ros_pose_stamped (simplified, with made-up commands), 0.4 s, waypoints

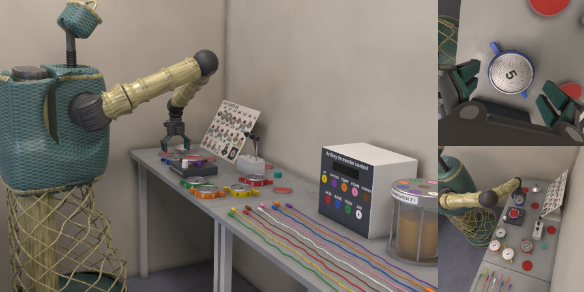R 603 138 68, 0 0 -100, 100 -1 0, 112. Base. Camera -619 -2487 780, 48 85 -23, 87 -49 2
pose: {position: {x: 0.6027, y: 0.1376, z: 0.0680}, orientation: {x: -0.710, y: -0.704, z: -0.001, w: 0.001}}
gripper: {position: 0.1117}
base: {forward: 0.0000, left: 0.0000, turn_left: 0.000}

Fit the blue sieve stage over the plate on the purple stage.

pose: {position: {x: 0.6043, y: 0.1374, z: 0.0133}, orientation: {x: -0.696, y: -0.718, z: -0.001, w: 0.002}}
base: {forward: 0.0002, left: 0.0000, turn_left: 0.000}
